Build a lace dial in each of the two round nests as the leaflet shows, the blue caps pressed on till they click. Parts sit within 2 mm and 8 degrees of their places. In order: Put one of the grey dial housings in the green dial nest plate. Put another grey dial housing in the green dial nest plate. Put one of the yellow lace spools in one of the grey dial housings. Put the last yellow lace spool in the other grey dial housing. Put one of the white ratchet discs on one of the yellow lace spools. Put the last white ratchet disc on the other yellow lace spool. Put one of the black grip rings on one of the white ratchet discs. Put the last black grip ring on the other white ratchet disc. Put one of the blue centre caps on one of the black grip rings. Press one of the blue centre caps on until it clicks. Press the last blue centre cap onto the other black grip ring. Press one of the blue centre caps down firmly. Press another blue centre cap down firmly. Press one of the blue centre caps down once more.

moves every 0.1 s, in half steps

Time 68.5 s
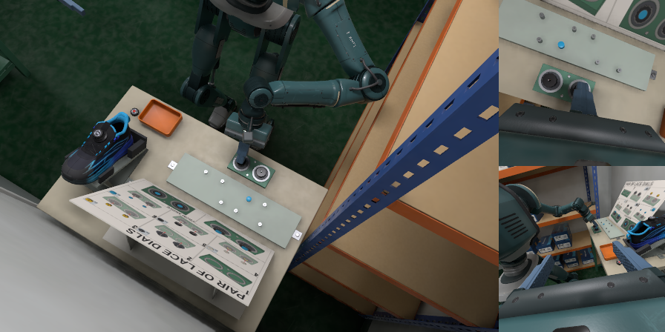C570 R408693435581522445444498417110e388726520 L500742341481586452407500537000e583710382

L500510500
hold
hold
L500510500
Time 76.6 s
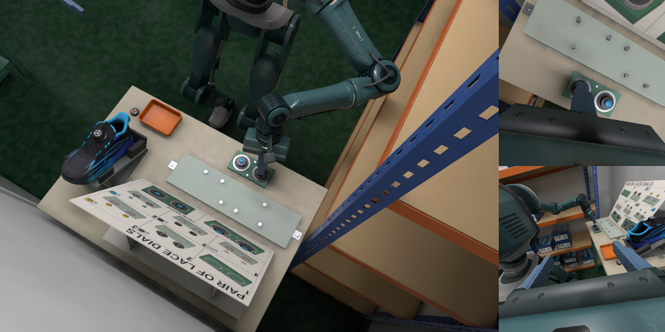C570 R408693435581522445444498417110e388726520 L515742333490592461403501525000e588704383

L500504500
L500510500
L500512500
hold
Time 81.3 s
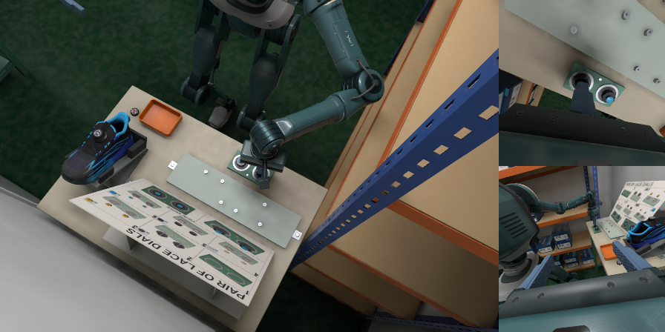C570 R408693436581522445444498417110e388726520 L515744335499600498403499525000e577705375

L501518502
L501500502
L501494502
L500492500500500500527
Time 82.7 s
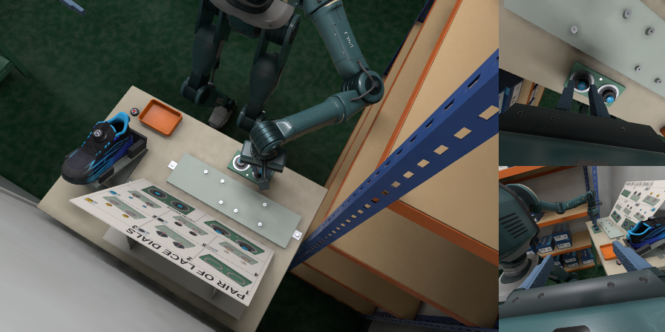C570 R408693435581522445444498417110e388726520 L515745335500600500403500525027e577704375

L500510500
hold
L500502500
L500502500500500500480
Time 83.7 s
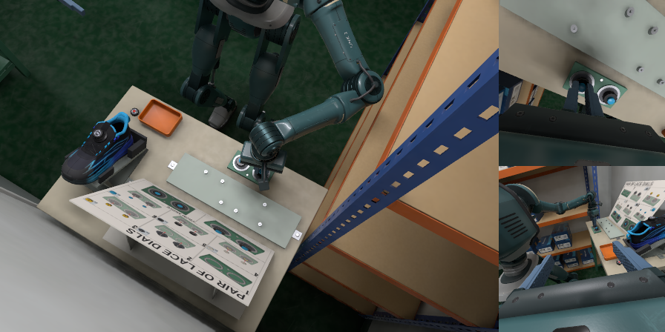C570 R408693435581522445444498417110e388726520 L515746335500600500403500525013e577705375

L500494500
L500494500
hold
hold
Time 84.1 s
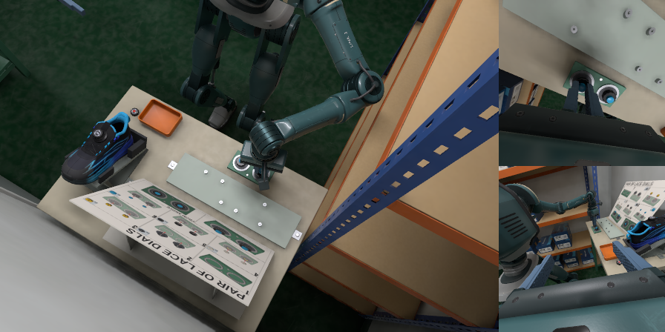C570 R408693435581522445444498417110e388726520 L515745335500600500403500525013e577704375

hold
L500504500
L500506500
L500506500
L500504500
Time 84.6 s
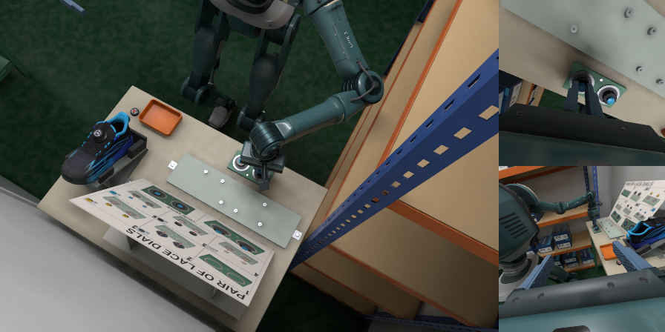C570 R408693435581522445444498417110e388726520 L515746335500600500403500525013e577705375

hold
L500502500
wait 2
L500500500500500500513
hold
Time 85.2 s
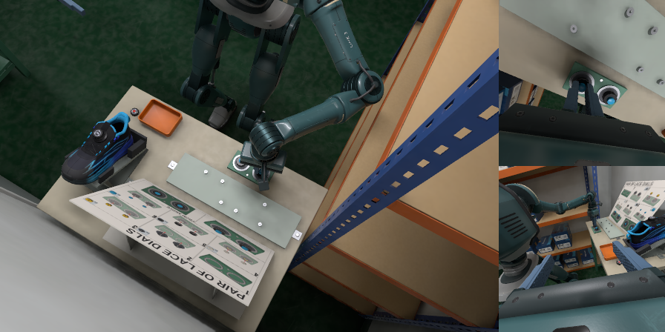C570 R408693435581522445444498417110e388726520 L515746335500600500403500525016e577705375

hold
hold
L500494500
L500484500
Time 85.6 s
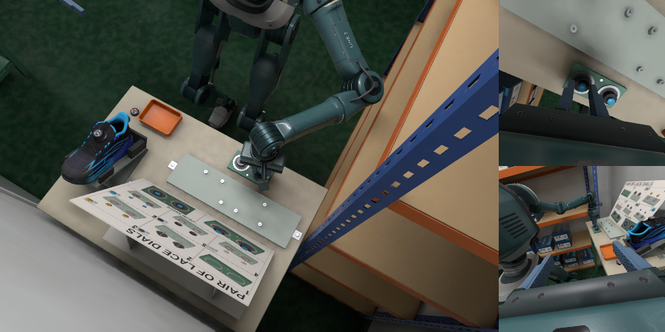C570 R408693435581522445444498417110e388726520 L515746335500600500403500525026e577705375

L491476504
L478476513
L459482525e478490483
L442492532e468490479
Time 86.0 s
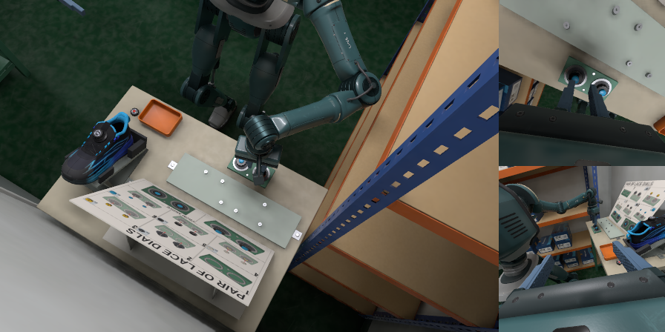C570 R408693435581522445444498417110e388726520 L510741338500600500403500525026e574703373

L442502532e467494482
L459512525e477496489
L479520512
L493526505
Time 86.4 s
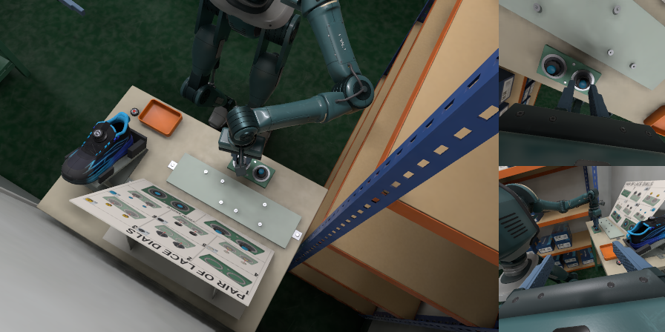C570 R408693435581522445444498417110e388725520 L501743343500600500403500525026e569703371

L498522501
L500510500
hold
hold
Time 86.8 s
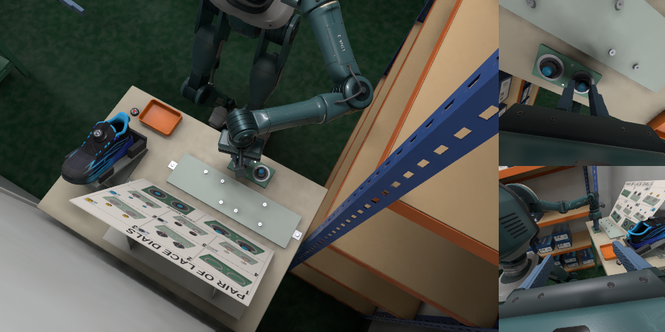C570 R408693435581522445444498417110e388726520 L501746343500600500403500525026e569704371

L500500500500500500480
hold
hold
hold
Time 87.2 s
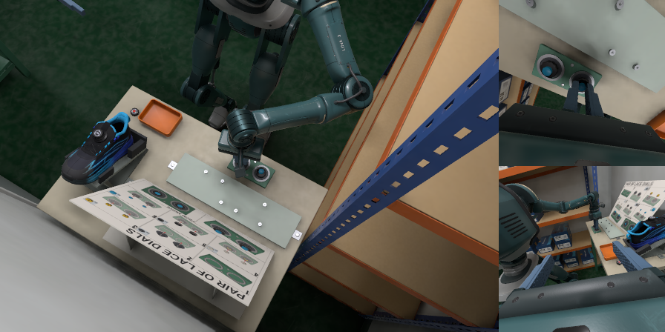C570 R408693435581522445444498417110e388726520 L501746343500600500403500525013e569704371

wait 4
L500498500
L500494500
hold
hold
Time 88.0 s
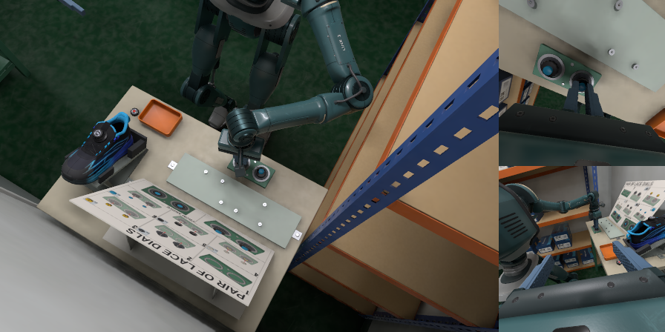C570 R408693435581522445444498417110e388726520 L501745343500600500403500525013e569704371

hold
L502504499
L502506499500500500514
L500506500
hold
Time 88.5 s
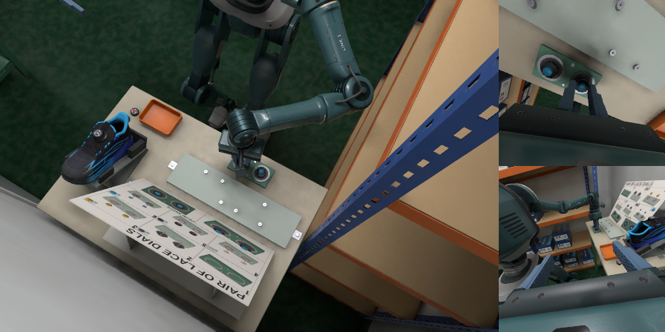C570 R408693435581522445444498417110e388726520 L501746343500600500403500525027e569704371

hold
L500498500
L500488500
L503478498500500500486
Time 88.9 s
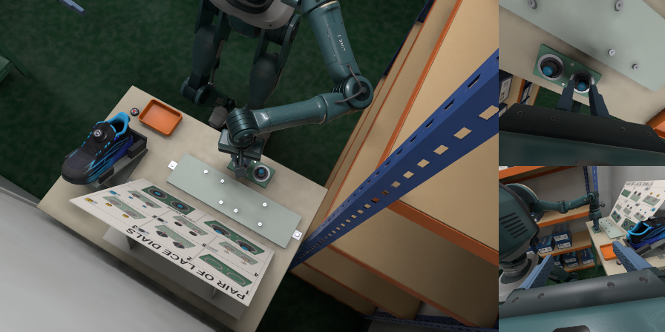C570 R408693435581522445444498417110e388726520 L501744343500600500403500525026e569704371

L517476490
L533480481500500500485
L552490470
L560498464500500500495
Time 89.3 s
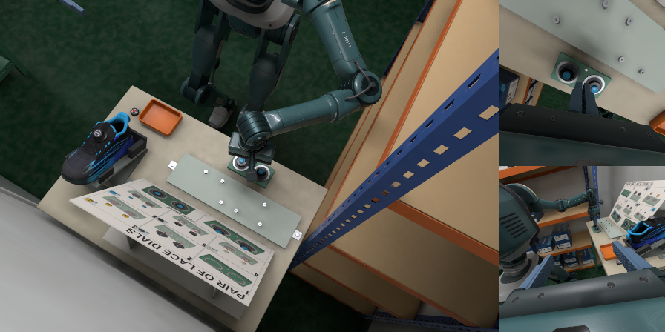C570 R408693435581522445444498417110e388726520 L510741338500600500403500525000e574700372

L549510472
L530514483
L513512493
hold
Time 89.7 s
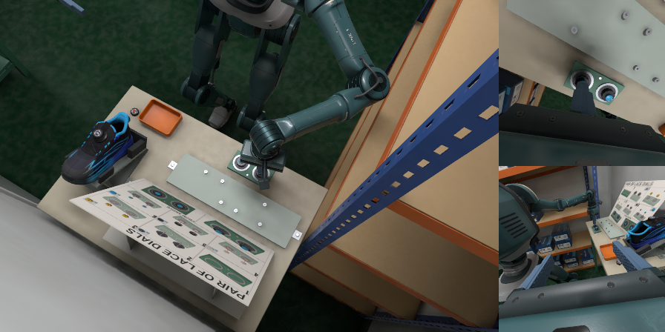C570 R408693435581522445444498417110e388726520 L515743335500600500403500525000e578699374

L500506500
L500510500
hold
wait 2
L500514500
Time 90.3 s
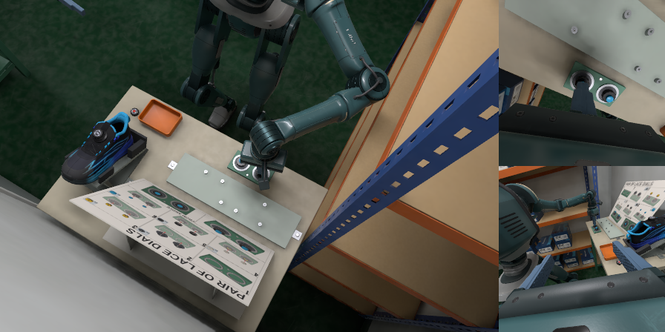C570 R408693435581522445444498417110e388726520 L515744335500600500403500525000e578699374

L500522500
L501534502
L501544502
L501552502
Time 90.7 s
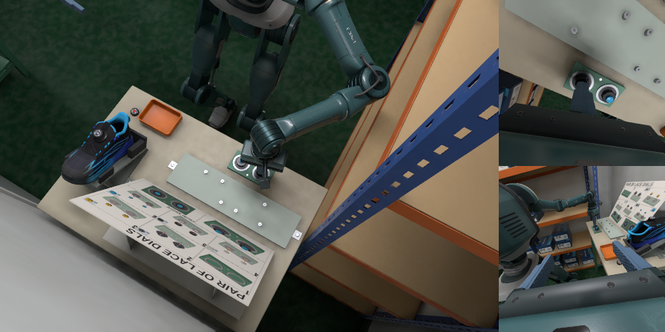C570 R408693436581522445444498417110e389725520 L515744335499600498403499525000e578700374

L501560502
L501506494502500499510
L500506493502500499505
hold
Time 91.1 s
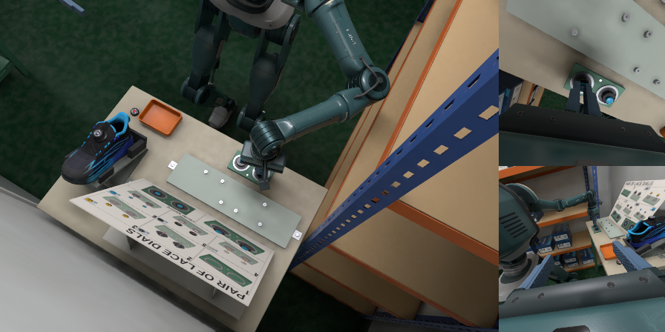C570 R408693435581522445444499417110e388726520 L515744334499600499403500525010e578700374

L500508500498500501500
hold
hold
L500506500
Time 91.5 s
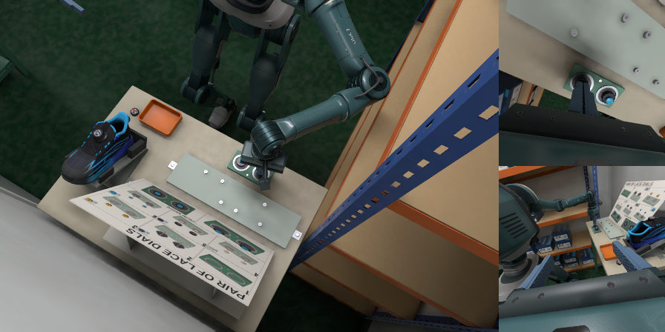C570 R408693435581522445444498417110e388726520 L515744334499600498403499525001e579699374

L500504500
L500502500
L500498500
L500480500
L500458503498500501540
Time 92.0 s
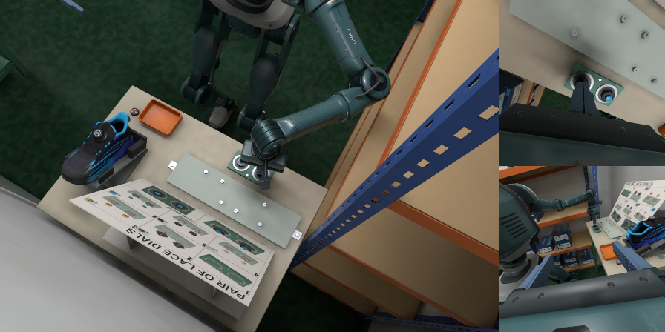C570 R408693435581522445444498417110e388726520 L515741334499600498403499525000e578699374

L500446514492500503540
L501448529483500504540
L502452540475500506540
L502458548470500507540
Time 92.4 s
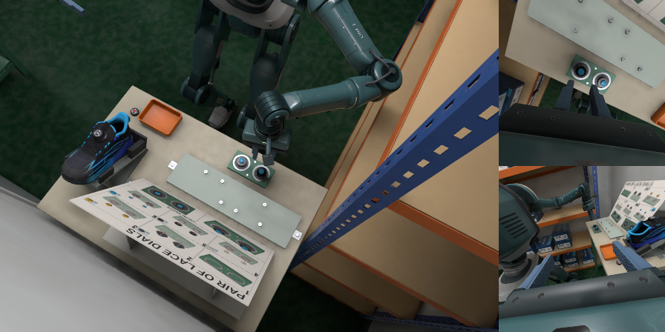C570 R408693435581522445444498417110e388725520 L515731341495599484403500525035e584695376

L504462554469500508540
L503464552469500508540
L502468548473500507540
L502474538479500505540
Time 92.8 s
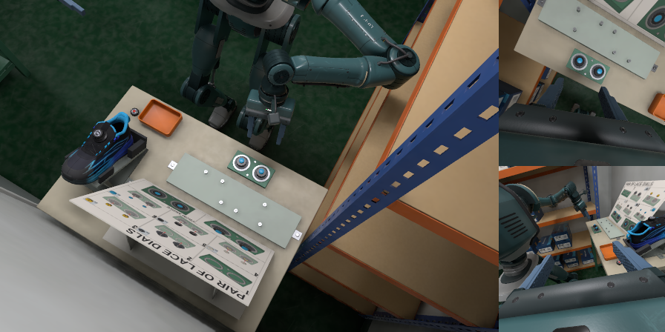C570 R408693435581522445444498417110e388725520 L516723352490592463403500525071e593689382

L501486522488500504540
L500496507497500502535
hold
hold
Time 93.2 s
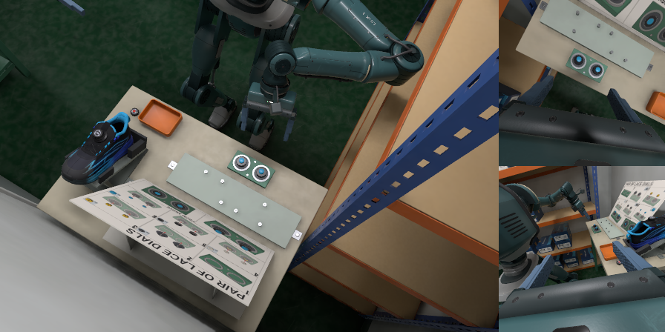C570 R408693435581522445444498417110e388726520 L516722353489591459403500525107e595687383

hold
hold
hold
hold
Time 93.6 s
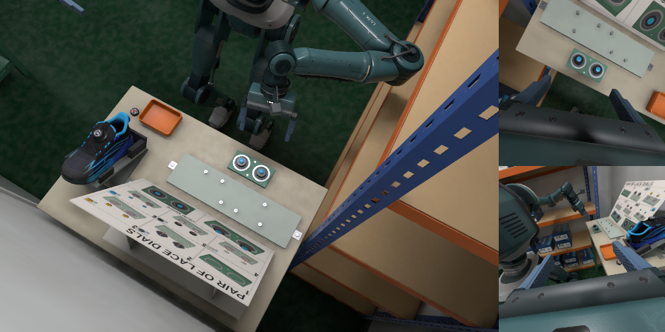C570 R408693435581522445444498417110e388726520 L516722353489591459403500525110e595688383

hold
hold
hold
hold
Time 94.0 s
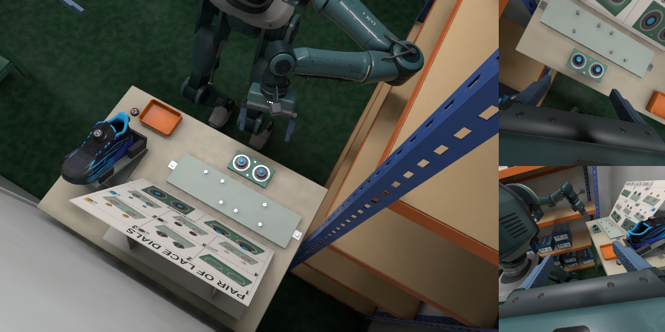C570 R408693435581522445444498417110e388726520 L516722353489591460403500525110e595688383

done
